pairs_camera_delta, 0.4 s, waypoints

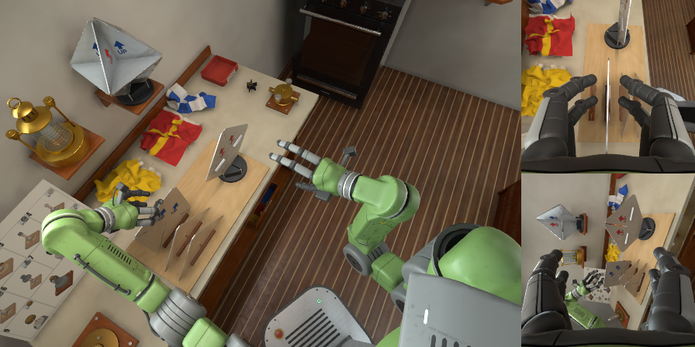R 78 -19 731, -70 -27 66, 50 47 73, 126, tips 18 -74 147, 18 74 147, -18 74 147, -18 -74 147. L -318 88 845, 37 -14 92, 86 43 -28, 32, tips 18 24 146, 18 -24 147, -18 -24 147, -18 24 147. Base. Camera 1028, -4 -45 -89

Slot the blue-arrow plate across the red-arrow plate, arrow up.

R: position x=+0 y=-1 z=+0 rotation rx=+0.0 ry=+0.0 rz=-0.2 | L: position x=+0 y=+1 z=+2 rotation rx=-0.1 ry=+0.0 rz=+0.0 grip=-2 thumb thumb_x=+0 thumb_y=-2 thumb_z=+0 index index_x=+0 index_y=+3 index_z=+0 middle middle_x=+0 middle_y=+2 middle_z=+0 ring ring_x=+0 ring_y=-2 ring_z=+0 | base forward=+0 left=+0 turn_left=+0.0
